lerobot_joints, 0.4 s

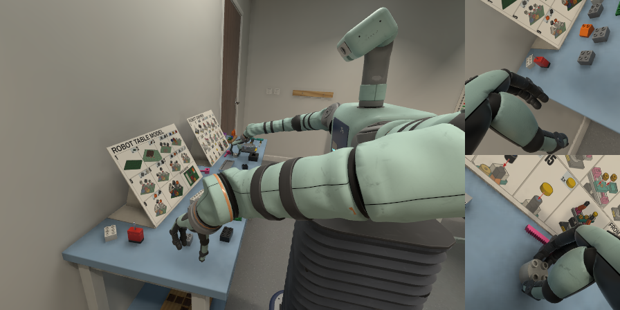R joints 35 72 -38 60 89 -44 18, 542 -589 19, 1 0 -100, 97 -23 1, 26, tips 12 20 104, 18 58 105, 3 58 105. L joints 81 104 -96 118 96 -30 17, 441 372 135, 1 0 -100, -91 41 -1, 46, tips 13 -9 104, 18 -68 105, 3 -68 105. Torso joints 255. Base. Camera 291 714 483, 19 -92 -33, -97 -22 5
{"right_j1.pos": 35.3, "right_j2.pos": 72.0, "right_j3.pos": -37.7, "right_j4.pos": 60.0, "right_j5.pos": 89.3, "right_j6.pos": -43.6, "right_j7.pos": 18.0, "right_grip.pos": 32, "right_thumb_x.pos": 12.4, "right_thumb_y.pos": 19.6, "right_thumb_z.pos": 104.4, "right_index_x.pos": 18.1, "right_index_y.pos": 57.7, "right_index_z.pos": 105.1, "right_middle_x.pos": 3.3, "right_middle_y.pos": 58.1, "right_middle_z.pos": 105.0, "left_j1.pos": 81.4, "left_j2.pos": 104.3, "left_j3.pos": -96.0, "left_j4.pos": 118.5, "left_j5.pos": 96.2, "left_j6.pos": -29.9, "left_j7.pos": 16.9, "left_grip.pos": 57, "left_thumb_x.pos": 12.9, "left_thumb_y.pos": -9.5, "left_thumb_z.pos": 104.4, "left_index_x.pos": 17.8, "left_index_y.pos": -68.1, "left_index_z.pos": 105.4, "left_middle_x.pos": 3.2, "left_middle_y.pos": -68.3, "left_middle_z.pos": 105.0, "t1.pos": 255.4, "forward.pos": 0.0, "left.pos": 0.0, "turn_left.pos": 0.0}

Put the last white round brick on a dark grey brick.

{"right_j1.pos": 35.4, "right_j2.pos": 74.1, "right_j3.pos": -37.1, "right_j4.pos": 62.6, "right_j5.pos": 90.6, "right_j6.pos": -45.5, "right_j7.pos": 18.9, "right_grip.pos": 15, "right_thumb_x.pos": 13.5, "right_thumb_y.pos": 23.9, "right_thumb_z.pos": 103.4, "right_index_x.pos": 17.1, "right_index_y.pos": 54.2, "right_index_z.pos": 104.6, "right_middle_x.pos": 3.3, "right_middle_y.pos": 56.6, "right_middle_z.pos": 105.0, "left_j1.pos": 81.4, "left_j2.pos": 104.3, "left_j3.pos": -96.0, "left_j4.pos": 118.5, "left_j5.pos": 96.2, "left_j6.pos": -29.9, "left_j7.pos": 16.9, "left_grip.pos": 58, "left_thumb_x.pos": 13.1, "left_thumb_y.pos": -8.7, "left_thumb_z.pos": 104.4, "left_index_x.pos": 17.7, "left_index_y.pos": -67.9, "left_index_z.pos": 105.4, "left_middle_x.pos": 3.2, "left_middle_y.pos": -67.9, "left_middle_z.pos": 105.0, "t1.pos": 255.4, "forward.pos": 0.0, "left.pos": 0.0, "turn_left.pos": 0.0}
